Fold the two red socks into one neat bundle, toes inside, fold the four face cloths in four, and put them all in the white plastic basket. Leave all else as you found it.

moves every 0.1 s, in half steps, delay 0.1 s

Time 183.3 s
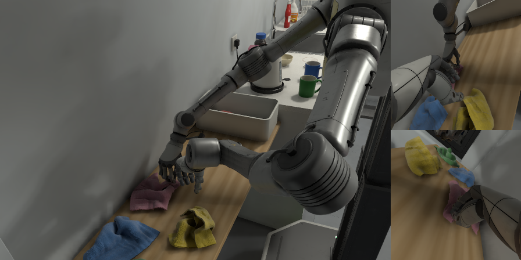C533 R466699474496600492446491416000t520554629i525561635m506555632r489556632e550603522 L488668431500600500547500412035t514475634i525424635m507424635r489424632e543581342

Rt501517491m500497499
Rt501517491i498481492m500497499
Rt501518491i498481492
R508496502t501518491m500497499r500499500
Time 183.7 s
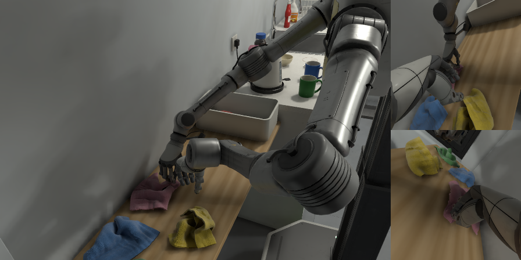C533 R466698474496600492447491416000t520554629i527560635m506554632r489556632e550603522 L488668431500600500547500412035t514475634i525424635m507424635r489424632e543581342

R510492503t501518491m500497499
R512486507501500503500t501518491m500497499r500499500
R515482506t501518490i494481492r500499500
R517478507t501518490m500496499
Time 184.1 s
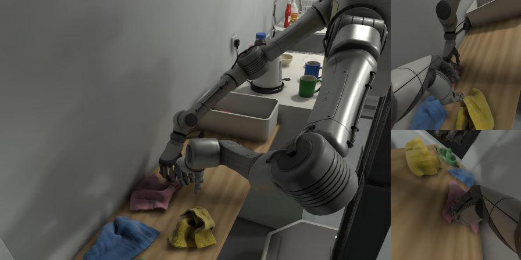C533 R466697474495600493446491416000t520555629i527560635m506553632r489555632e549604533 L488668431500600500547500412035t514475634i525424635m507424635r489424632e543581342

R513478505t501518490r500499500
Rt501518490i500477490
Rt501519490m500497498
Rt501519489
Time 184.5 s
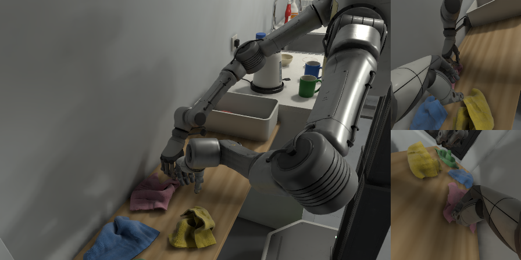C533 R468694475495600493447491416000t520555630i519563636m506551632r489554632e548602538 L488668431500600500547500412035t514475634i525424635m507424635r489424632e543581342

R504496500499500502500t501518490i504478491m500499499
R502494501497502505500t502508496i505484494m500503501r500503500
R502492501495504509500t499493502i505493498m500508503r500506500
R503490499496504511500t497481504i504503500m500513504r500507499
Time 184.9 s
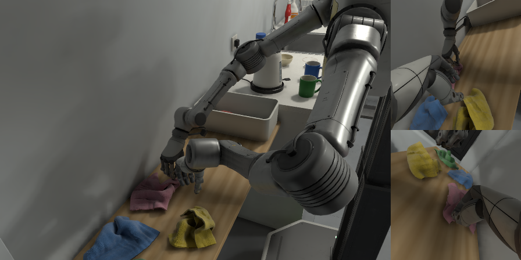C533 R467694475493599491446489417000t519554630i522562636m506552632r489555632e549602540 L488668431500600500547500412035t514475634i525424635m507424635r489424632e543581342

R504490497493504512500t497484503i501502500m500508503r500506500
R502490496493504512500t497486502i501506500m500508501r500507500
R504492497494504511500t498491501i501507500m500507500r500509500
Rt498491501i500509500m500510500r500510500
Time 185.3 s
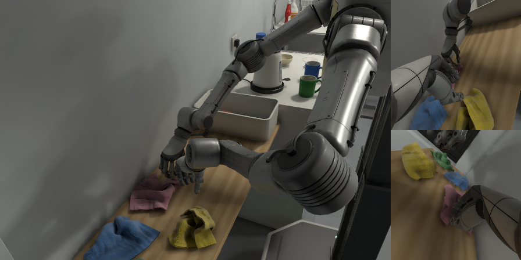C533 R466693474484598488445481419012t516536633i525565636m506563635r489564631e550604544 L488668431500600500547500412035t514475634i525424635m507424635r489424632e543581342

Rt499493500i500507500r500508500
hold
Rt500498500
Rt500500501i500499500m501501500
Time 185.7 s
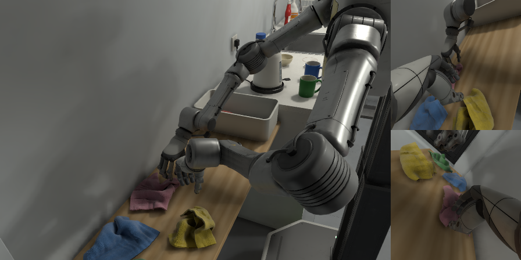C533 R466693474483598487445479419028t515529634i525573636m506572635r489573631e551605544 L488668431500600500547500412035t514475634i525424635m507424635r489424632e543581342

hold
hold
R504500500
R504504500
R506508501
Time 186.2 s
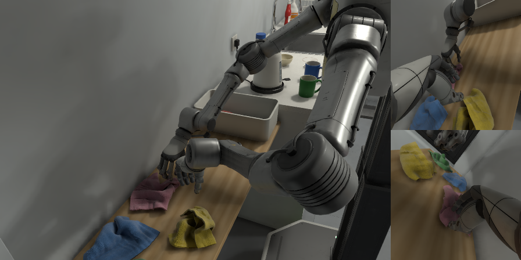C533 R466693474483598487445479419028t515529635i525572636m507573635r489573631e551605543 L488668431500600500547500412035t514475634i525424635m507424635r489424632e543581342

R506510501
R506512501
R504514500
R506514501
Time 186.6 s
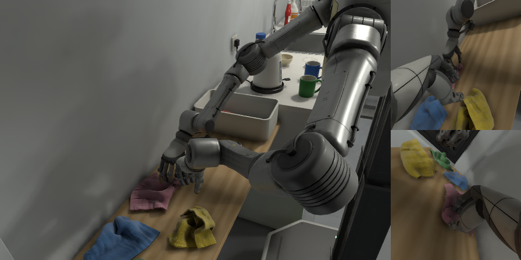C533 R466696474483598487445479419028t515529635i525572636m507573635r489573631e550605541 L488668431500600500547500412035t514475634i525424635m507424635r489424632e543581342

R506512501
R508510502500500500500
R508510502
Ri501500500
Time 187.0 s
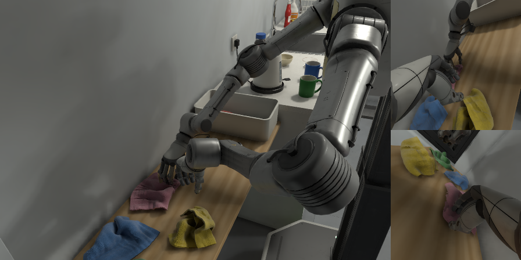C533 R466698473482597486445478419028t515529634i524573636m507573635r489573631e551607538 L488668431500600500547500412035t514475634i525424635m507424635r489424632e543581342

hold
hold
R508508502500500500500
R510506503495500504500
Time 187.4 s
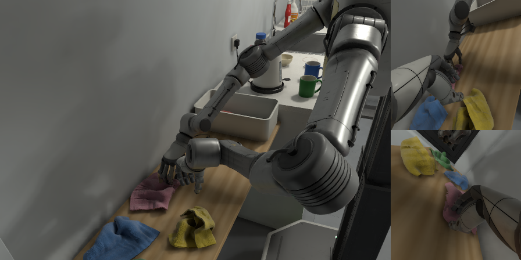C533 R466698473482597485445477420027t515529634i525573635m507573635r489573631e552607538 L488668431500600500547500412035t514475634i525424635m507424635r489424632e543581342

R509506505492500507500t500499499
Rm499500500
R508504502t500501500i500498500m500498500r500498500
Rt500504500r500495500
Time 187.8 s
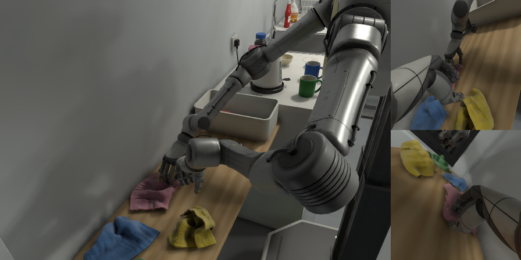C533 R466698474478596481446472421027t515530633i525573635m506572635r489573631e553610539 L488668431500600500547500412035t514475634i525424635m507424635r489424632e543581342

R505504498t501515497i499492498m500496499
Rt502526491i498485495m500493497r500496500
Rt503529488i498481494m500491496r500497500
R507502504t501521491
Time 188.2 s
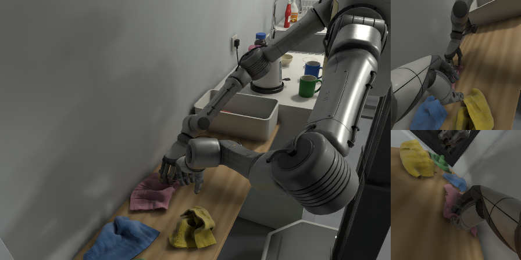C533 R466698473478596481446472421002t519549629i524568634m507567633r489567631e553610539 L488668431500600500547500412035t514475634i525424635m507424635r489424632e543581342

R505504503t500514493m499494498r500498500
Rt500514494i498484495m499493499r500498500
R506504501t500514493i498483494m499492498r500497500
Rt500515493
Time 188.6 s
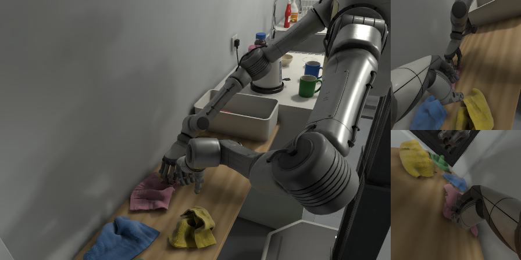C533 R465698473478596481446472421001t519550629i524567634m506566634r489565631e554610538 L488668431500600500547500412035t514475634i525424635m507424635r489424632e543581342

R504504500t501516492i498482494m500492497r500497500
Rt501516492
Rt501517492m500492497
Rt501517492i498482494m500492497
R504504502t501518492m500491497
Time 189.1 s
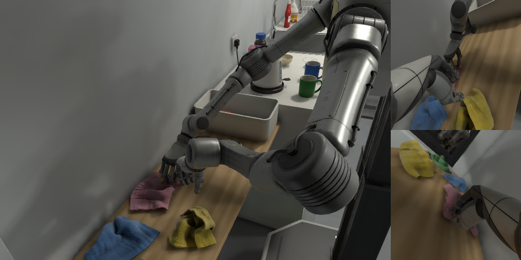C533 R465698472478596481446472421000t519549629i524566635m506565634r489562631e554610538 L488668431500600500547500412035t514475634i525424635m507424635r489424632e543581342

Rt501518492r500499500
R505504503t501519491i499482493
Rt501520491i499481493m500490496r500498500
Rt501520491i498481493
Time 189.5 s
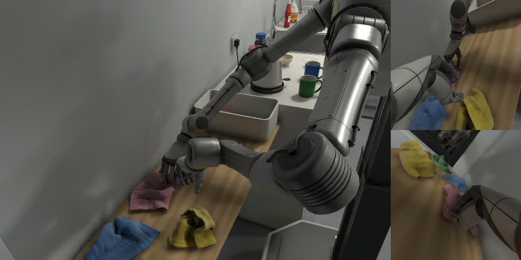C533 R465698472478596481446472421000t519549630i525565635m506565635r489561631e553610538 L488668431500600500547500412035t514475634i525424635m507424635r489424632e543581342

Rt501520491
Rt501520490i497480492m499489495r500499500
Rt502520490
Rt502520490
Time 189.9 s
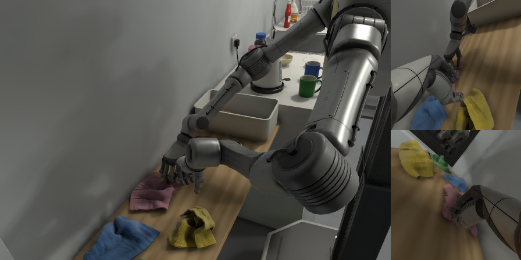C533 R465698472478596481446472421000t519549630i525565635m506565636r489559631e553610538 L488668431500600500547500412035t514475634i525424635m507424635r489424632e543581342

R506504501t502520490
R506496501t502520490
R508490502502502501500t502520490
R511482504t502520490e494488531
R516472504501502498500t502520490e506504540
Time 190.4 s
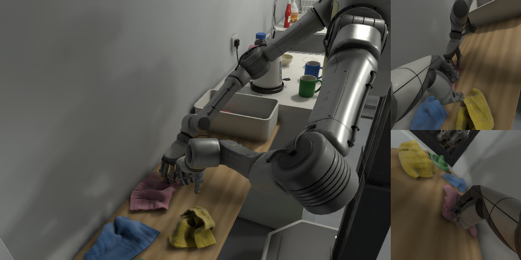C533 R465697473478596481445472421000t519549630i525565635m506565636r489559631e552608542 L488668431500600500547500412035t514475634i525424635m507424635r489424632e543581342

R519464503501504498500t502520490e521522541
R519460506500506500500t502520490e529530539
R518460508499506502500t502520490e530530532
R518462508497506501500t502520490
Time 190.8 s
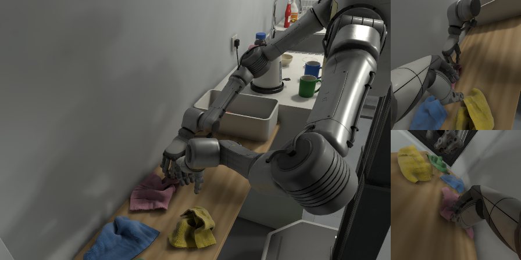C533 R468690474479596483443473422000t519549630i525565635m506565636r489560631e558613550 L488668431500600500547500412035t514475634i525424635m507424635r489424632e543581342

R520464509497506501500t502520490
R519466511497508501500t502520490
R521466512497508501500t502520490
R522466514498508499500t502520490
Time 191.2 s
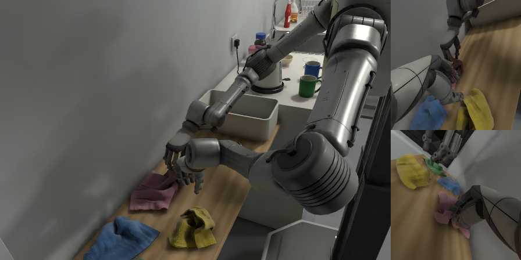C533 R471683475477596482439472426000t519549630i525565635m506565636r489560632e565619556 L488668431500600500547500412035t514475634i525424635m507424635r489424632e543581342

R523466513497510501500t502520490
R525468513497510501500t502520490
R525468513497510501500t502520490
R524468515497510501500t502520490
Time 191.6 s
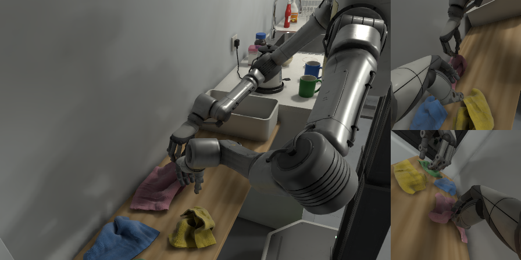C533 R475676478476596482434471431000t519549630i525565635m506565636r489560632e572624560 L488668431500600500547500412035t514475634i525424635m507424635r489424632e543581342

R524470515497508501500t502520490r500499500
R525470513497508501500t502520490
R524470515498508499500t502520490
R524472515498508499500t502520490
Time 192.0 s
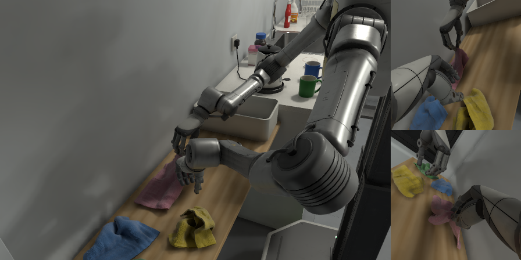C533 R480670481475595482430469436000t519549630i525565635m506565636r489560632e578627563 L488668431500600500547500412035t514475634i525424635m507424635r489424632e543581342

R521470516497508501500t502520490e526516503
R523472517497508501500t502520490e527518501
R523472517500508500500t502520490
R524472518500508500500t502520490
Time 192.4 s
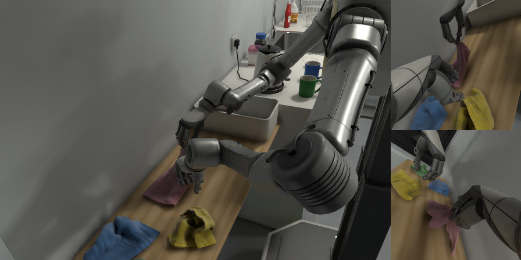C533 R484664484474595482426469440000t519549630i526565635m506565636r489560632e583631565 L488668431500600500547500412035t514475634i525424635m507424635r489424632e543581342

R524472518497508501500t502520490
R524474518497508501500t502520490
R523472520500506500500t502520490
R523474520500506500500t502520490
